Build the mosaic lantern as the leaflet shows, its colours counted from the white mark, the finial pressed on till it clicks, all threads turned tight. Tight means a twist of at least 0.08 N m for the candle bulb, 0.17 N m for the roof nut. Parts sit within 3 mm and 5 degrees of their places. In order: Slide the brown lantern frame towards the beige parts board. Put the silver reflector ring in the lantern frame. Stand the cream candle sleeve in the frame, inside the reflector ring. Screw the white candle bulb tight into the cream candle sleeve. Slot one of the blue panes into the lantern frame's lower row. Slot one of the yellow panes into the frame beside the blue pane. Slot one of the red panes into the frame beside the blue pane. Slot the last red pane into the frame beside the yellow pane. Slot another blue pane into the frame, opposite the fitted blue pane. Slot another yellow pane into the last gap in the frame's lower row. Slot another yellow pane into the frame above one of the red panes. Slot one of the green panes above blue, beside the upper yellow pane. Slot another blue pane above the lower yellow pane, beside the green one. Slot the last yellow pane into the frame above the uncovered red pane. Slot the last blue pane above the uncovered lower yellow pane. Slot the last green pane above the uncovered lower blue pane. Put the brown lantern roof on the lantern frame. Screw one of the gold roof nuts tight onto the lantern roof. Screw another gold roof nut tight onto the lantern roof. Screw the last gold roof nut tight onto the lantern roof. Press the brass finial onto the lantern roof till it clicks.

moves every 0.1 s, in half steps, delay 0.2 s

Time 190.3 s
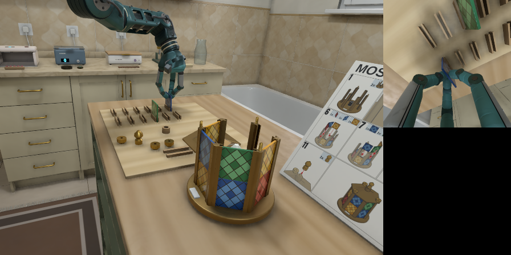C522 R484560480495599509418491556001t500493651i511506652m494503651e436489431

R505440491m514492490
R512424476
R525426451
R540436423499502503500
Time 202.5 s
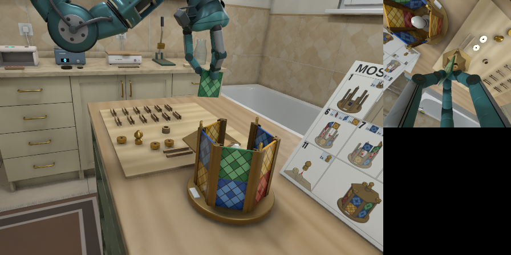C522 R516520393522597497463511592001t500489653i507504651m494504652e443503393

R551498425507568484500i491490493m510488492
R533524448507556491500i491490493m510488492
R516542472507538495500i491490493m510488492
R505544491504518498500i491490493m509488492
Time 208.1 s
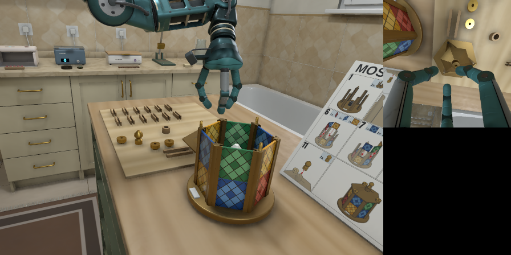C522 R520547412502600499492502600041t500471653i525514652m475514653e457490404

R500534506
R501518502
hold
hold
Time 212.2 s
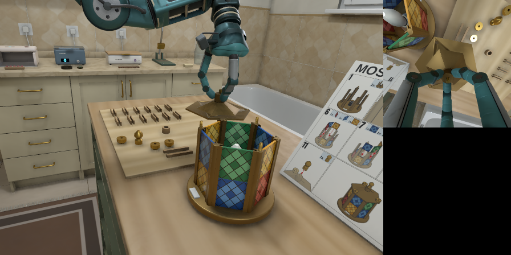C522 R521531400499600498460502592019t500483651i516509652m485509652e455494398

R513448389501450502500
R512460383502450499500
R512470383504450498500
R512492393504454498500
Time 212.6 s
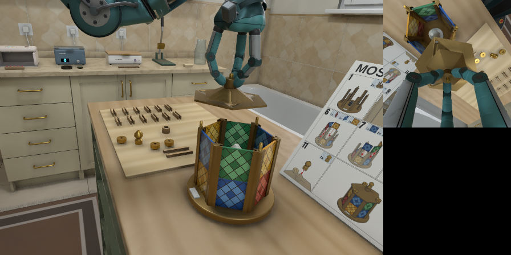C522 R523520378499600498431500573019t500483651i516509652m485509652e455496386

R511516416502464499500
R507534448500476500500
R502536478
R500528496
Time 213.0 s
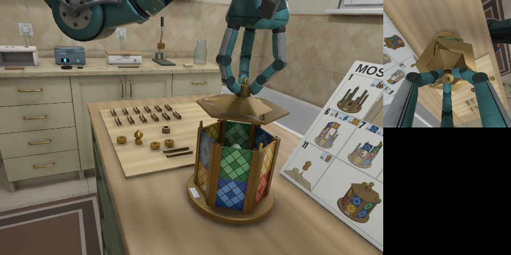C522 R525522360499600500415499552019t500483651i516509652m485509652e454498375

R499516503
R498508501
hold
hold
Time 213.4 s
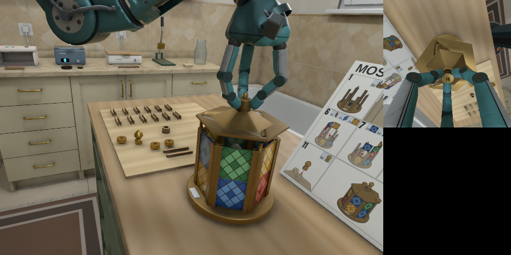C522 R525526360499600500414499551019t500483651i516509652m485509652e452499375

hold
hold
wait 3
R500498500
hold
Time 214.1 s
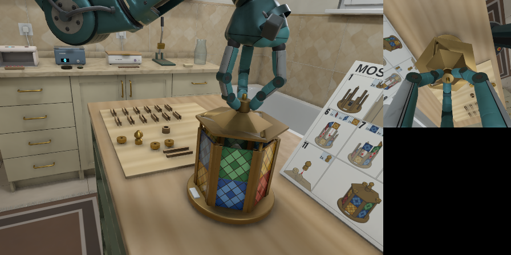C522 R525526360499600500414500551019t500483651i516509652m485509652e452499375

hold
R498500501
hold
R498502501
R499506503501498502500
R499508503501496502500
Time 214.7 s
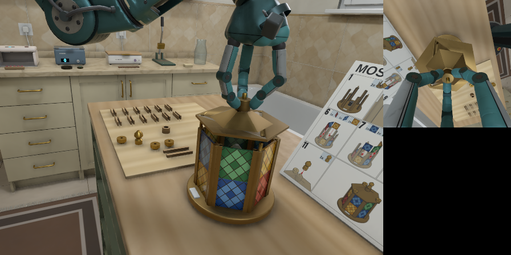C522 R525525360499600500414500551019t500483651i516509652m485509652e452499375

R499508503t500523487m531483476
R498508501m531483476
R500508500m531483476
R500508500m531483476
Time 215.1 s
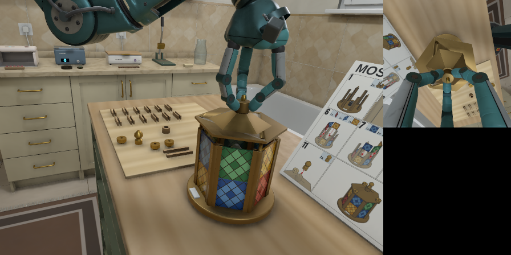C522 R525527360498600500413499550019t500483651i516509652m485509652e451499375

R500508500m531484476
R500506500m531484476
R500504500m531484476
Rm531484476
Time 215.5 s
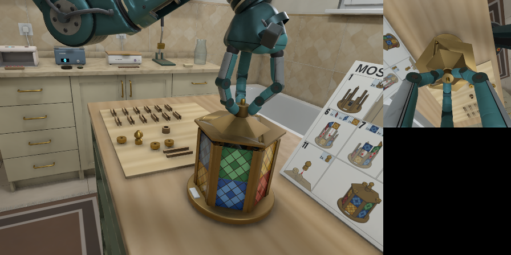C522 R525528360498600500413499550019t500483651i516509652m485509652e451500375

Rm531484476
Rm531484476
R500502500m531484476
R500510500m531484476
R498518501m531484476
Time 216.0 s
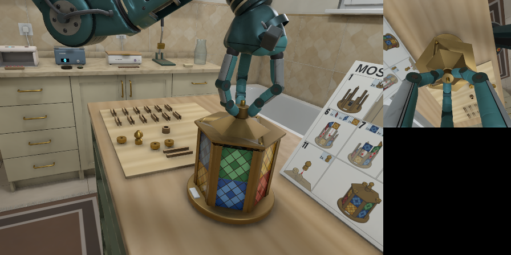C522 R525529360499600500413499550019t500483651i516509652m485509652e451500375

R498514501m531484476
Rm531484476
Rm531484476
Rm531484476
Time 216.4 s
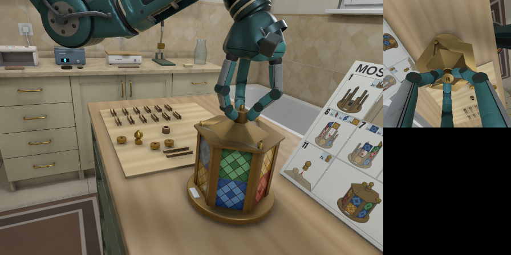C522 R525531360499600500413499550019t500483651i516509652m485509652e450500375

R500506500t500518491i476486485m525487484
Rt500506498i491495496m509495496
Rt500499500i500500501m499500500
Rt500499500i501501500
Rt500498500i501501500m499501500
Rt500498499i502501499m499501499
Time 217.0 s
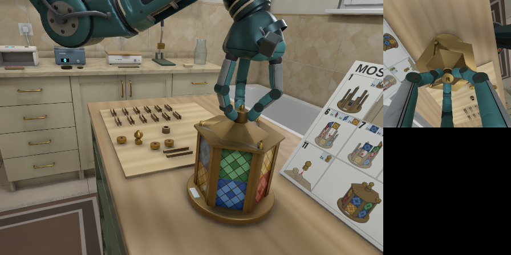C522 R525531360499600500413499550023t500481652i518510653m483510653e450500375

Rt500494499i504503499m495503499
Rt500492500i508505500m491505500
Rt500493501i506503501m493504501
Ri503502501
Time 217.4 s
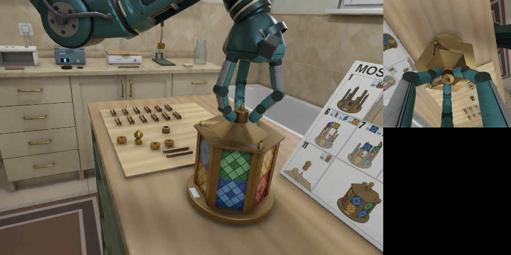C522 R525531360498600500413499550033t500476651i522513652m479512652e450500375

R500496500
R500470500t500499500
R497444503500498500500
R485446521500492500500
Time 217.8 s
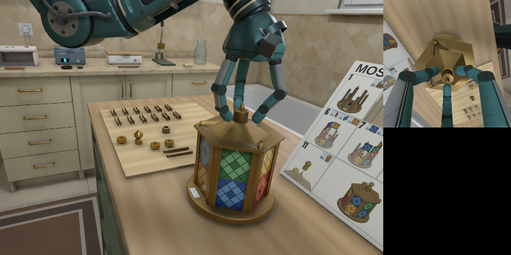C522 R525529360498600500413499550041t500472652i525515653m475514653e451500375

R466468544500484500500
R446510570500474500500
R433544590502466499500
R426568598500464500500
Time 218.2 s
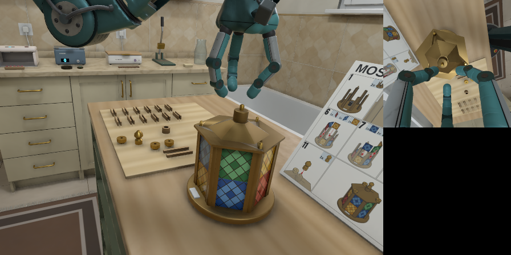C522 R519522368499600500409499541041t500471652i525515653m475514653e448502378

R427574597500464500500
R428580594502466499500
R430584592503466501500
R434588586502468499500
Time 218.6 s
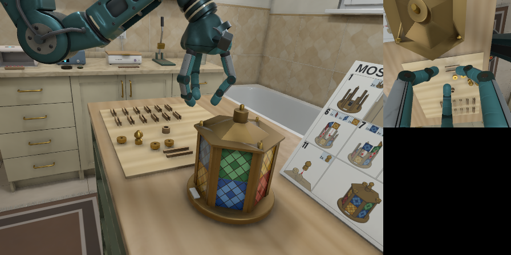C522 R504537388500600499401500516041t500471652i525515653m475514653e429511383

R441590578502470499500
R456588557502478499500
R473580535500488500500
R488558513
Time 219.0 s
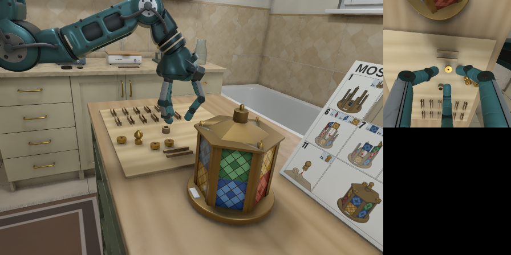C522 R492554404500600500400500495041t500471652i525515653m475514653e414514384

R497536503502498499500
R502518499
hold
hold
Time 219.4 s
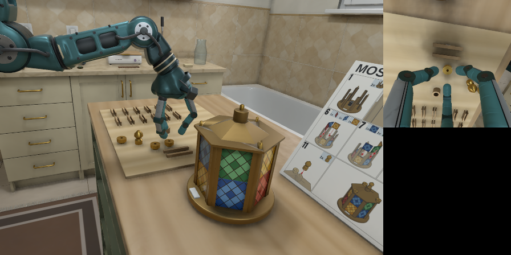C522 R490563406500600500400500493041t500471652i525515653m475514653e411515383

hold
hold
R498522501
R496540502501500502500
R496542502
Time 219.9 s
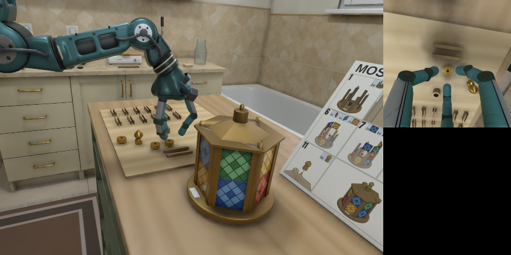C522 R490564406500600500400500493041t500471652i525515653m475514653e411515383

R501530502
hold
R500508500
hold
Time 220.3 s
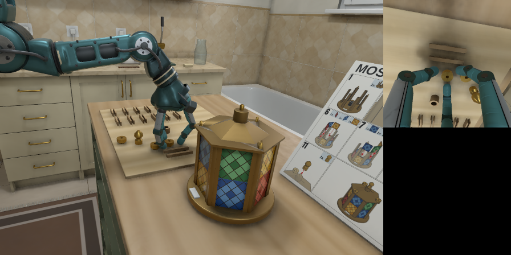C522 R490570406499600500400499493041t500471652i525515653m475514653e410515383

hold
hold
Rt500504500i495497500m505497500
hold
Rt500504501i495497500
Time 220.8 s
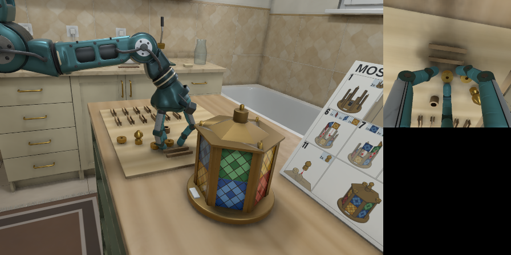C522 R490570406500600500400500493040t500472652i525514653m476514653e410515383

Rt500504501i495497500m505497500
Rt500505500i495497500m505497500
Rt500506500i495497500m505497500
Rt500506500i495497500m505497500
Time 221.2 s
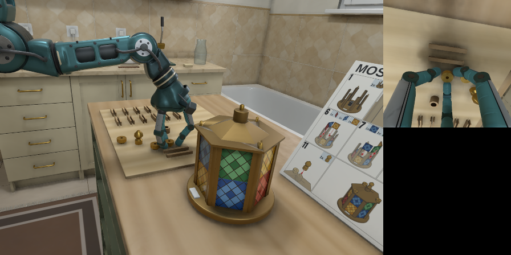C522 R490570406500600500400500493026t500478653i518510653m482510653e410515383

Rt500506500i497498500m503498500
Rt500504498i494497497m506497497
Rt500510494i486492492m514492492
Rt500515491i479488486m521488486
Rt500516492i479488487
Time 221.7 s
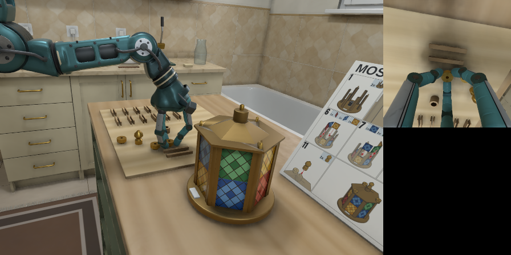C522 R490570406500600500400500493020t500482653i516509653m484509653e410515383

R502484499500502500500i479488487
R502452495500504500500m519489488
R509424479500514500500
R519406451498532501500
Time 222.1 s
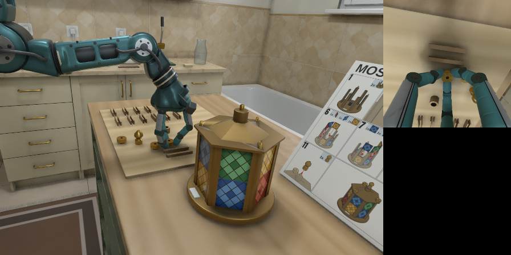C522 R490568406500600500400500494018t500483652i515509653m486508652e411515383

R528402426498548501500
R534408410500558500500
R542416403500562500500
R550422400500564500500
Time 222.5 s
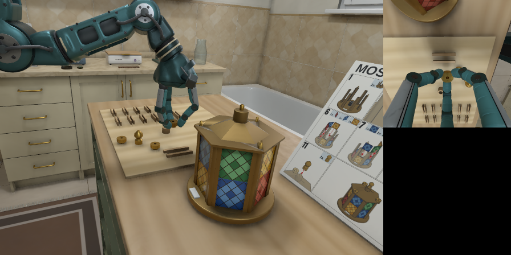C522 R494549395500600500402500518018t500483652i515509653m486508652e417514383

R556426399498566501500
R565434400498564501500
R572440401498562501500
R576444402501562502500
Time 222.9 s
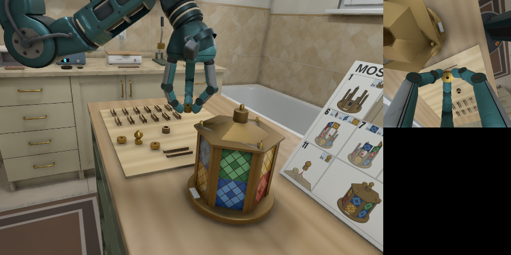C522 R504532375501600501420500560018t500483652i515509653m486508652e435508381

R578454405500558500500m519490489
R580466411498554501500
R573488425498548501500
R562512440497540499500m519490489
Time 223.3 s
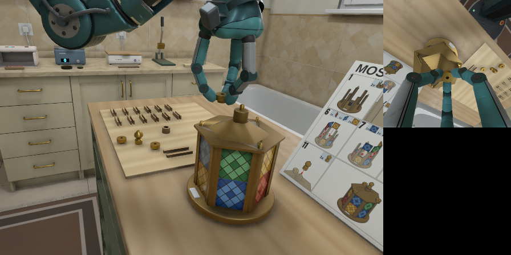C522 R520522355500600502452499588018t500483652i515509653m486508652e456496374

R542532461497526499500m519490489
R521540483m519491489
R506536498499502498500t500514493m519491489
R501524502m519491489
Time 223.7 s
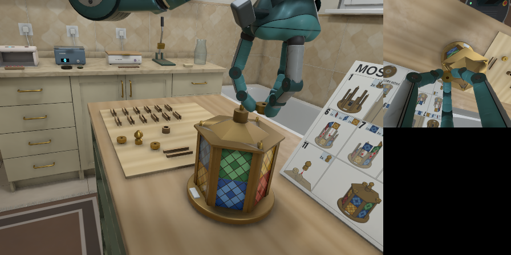C522 R531524344500600501475499597018t500483652i515509653m486508652e464487370

R500512500m519491489
R500506500m519491489
Rm519491489
Rm519491489
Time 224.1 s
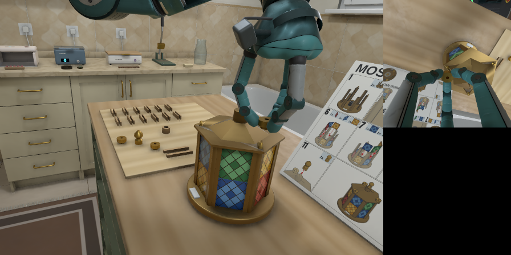C522 R531528343500600500475500597018t500483652i515509653m486508652e463488370

Rm519491489
Rm519491489
Ri479488486m520491489
Rm520491489
Rm520491489
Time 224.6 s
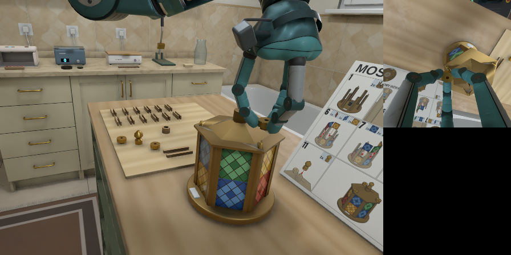C522 R531528343501600500475500597018t500483652i515509653m486508652e463488370

Rm520491489
Rm520491489
Rm520492489
Rm520492489
R498508501m520492489
R499520503499500503500m520492489
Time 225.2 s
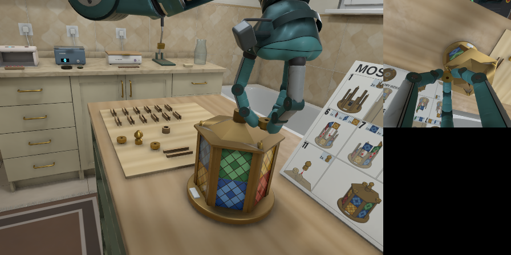C522 R531528343501600500475500597018t500483652i515509652m486508652e463488370

R499528503m520492489
R501524502498500501500m520492489
R500520500m520492489
R500516500m520492489
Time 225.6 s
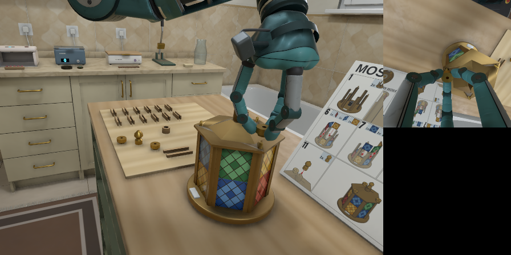C522 R531532344499600500475500597018t500483652i515509652m486508652e463489371

R500514500m520492489
R500512500m520492489
R500510500m520492489
R500510500m520492489
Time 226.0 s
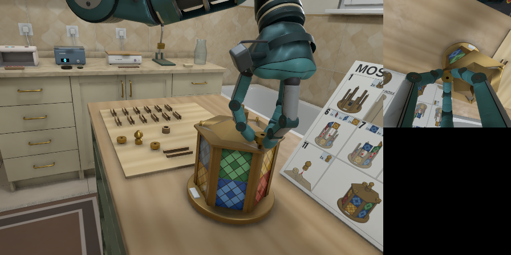C522 R531535344499600500475500597018t500483652i515509652m486508652e462489371

R500510500m520492489
Rm520492489
Rm520492489
Rm520492489
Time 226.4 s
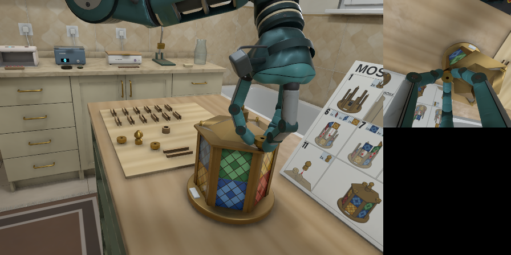C522 R531536344500600499475500597018t500483652i515509652m486508652e462489371

Ri479488487m520493489
R500504500500518500500m520493489
R500504500500550500500m520493489
R501504502500574500500t501514493m520493489
R501504502501582502500m520493489
R501504502501580502500t501515493m520493489
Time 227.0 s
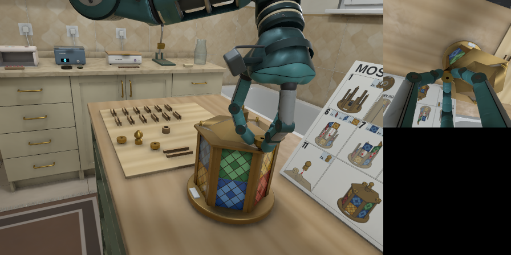C522 R531536344500600500497500600018t500483652i515509652m486508652e467484371

R500504500500574500500m520493489
R501504502500564500500m520493489
R501504502501540502500m520493489
R501504502501516502500m520493489
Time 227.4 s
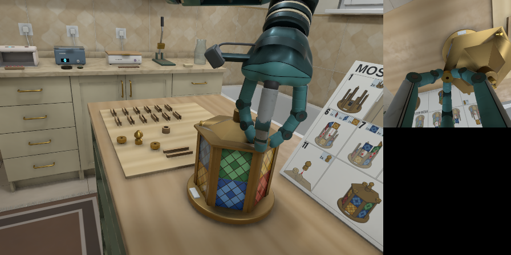C522 R531536343500600500550500587018t500483652i515509652m486508652e476470368

Rm520493489
Rm520493489
R501504502t501511495i484491491m516495493
R501502502500498500500t500504499i494497498m506498498
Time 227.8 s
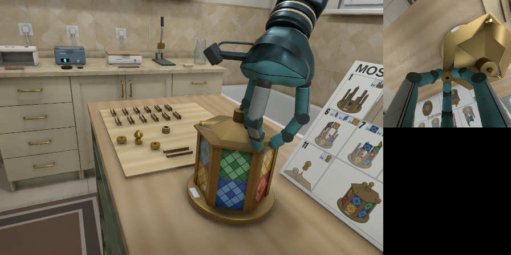C522 R531536343499600500560500580018t500483652i515509652m486508652e478466368

Rt500499500i501500500m499500500
R501502502500496500500t500499500
R501500502500490500500t500498499i502501499m499501499
R503500501500468500500t500498499m499501499
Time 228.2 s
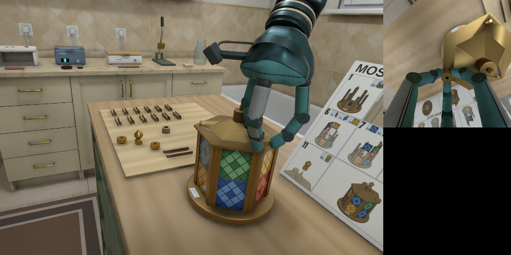C522 R531536344499600500559501581022t500481653i517510653m484509653e478467368

R502500499500444500500t500497499i503502500m498501499
R500502500499426498500m498501500
R497506499501412497500t500499500m498501500
R490506502499418498500t500499501m498501501
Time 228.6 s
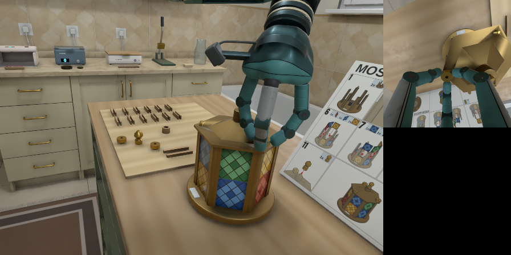C522 R531535344499600500528500596027t500478652i519511652m482510652e471479370

R473498509500452500500
R470492510500484500500
R489494489
R513500469
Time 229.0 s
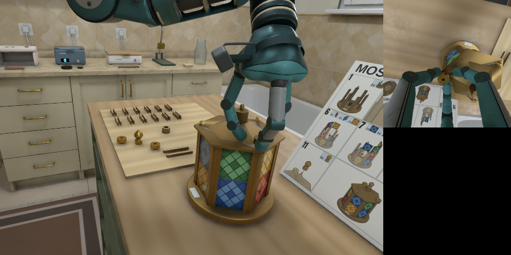C522 R527535345500600500490500600029t500477653i520511652m480512653e461491371

R530502457
R531502466m504498498
R529502497m506497498
R525502529m502499499
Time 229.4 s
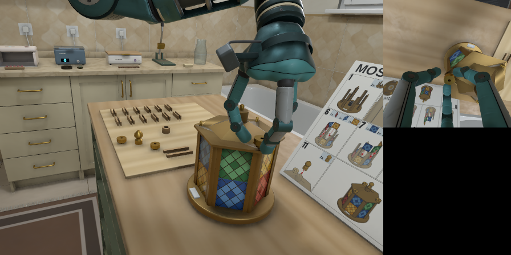C522 R531535339500600500490500600031t500477653i520511652m478513653e465486368

R522502549
R514502550
R491504532i494496498
R466504507
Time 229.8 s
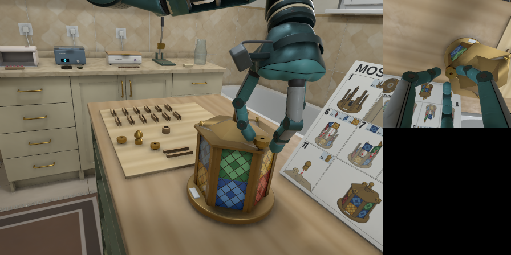C522 R534534346500600500490500600031t500477653i522513653m480511652e468483371

R449504493i499500500
R449506486
R477504477t500506498
R512502467
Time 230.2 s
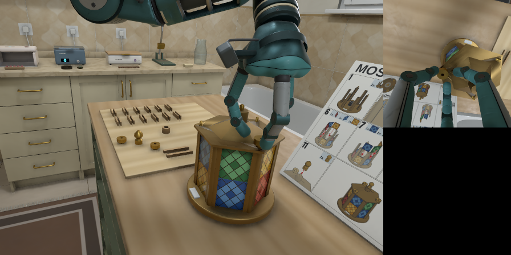C522 R527535345500600500490500600031t500475653i520511652m480511652e461491372

R533504458t500501500
R535506464t500499500
R529504492m505497499
R524500527m502499500
